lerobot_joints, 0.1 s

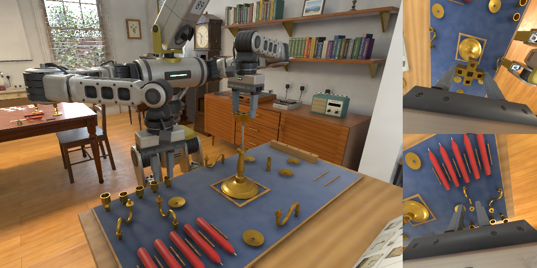R joints 95 52 -96 100 -87 88 52, 455 -244 1013, 0 0 -100, -7 -100 0, 26. L joints 105 25 -87 97 -76 98 -14, 420 64 1123, 0 0 -100, -100 -5 0, 62. Torso joints 464. Base. Camera 941 -453 1316, -78 52 -35, 56 83 -1
{"right_j1.pos": 95.4, "right_j2.pos": 51.9, "right_j3.pos": -96.3, "right_j4.pos": 100.3, "right_j5.pos": -87.1, "right_j6.pos": 87.7, "right_j7.pos": 52.2, "right_grip.pos": 24, "left_j1.pos": 104.5, "left_j2.pos": 25.1, "left_j3.pos": -86.6, "left_j4.pos": 96.9, "left_j5.pos": -75.8, "left_j6.pos": 97.9, "left_j7.pos": -14.2, "left_grip.pos": 57, "t1.pos": 463.7, "forward.pos": 0.0, "left.pos": 0.0, "turn_left.pos": 0.0}

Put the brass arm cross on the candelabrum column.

{"right_j1.pos": 95.4, "right_j2.pos": 51.9, "right_j3.pos": -96.3, "right_j4.pos": 100.3, "right_j5.pos": -87.1, "right_j6.pos": 87.7, "right_j7.pos": 52.2, "right_grip.pos": 24, "left_j1.pos": 102.9, "left_j2.pos": 25.6, "left_j3.pos": -87.5, "left_j4.pos": 98.1, "left_j5.pos": -77.4, "left_j6.pos": 96.4, "left_j7.pos": -13.8, "left_grip.pos": 48, "t1.pos": 463.7, "forward.pos": 0.0, "left.pos": 0.0, "turn_left.pos": 0.0}
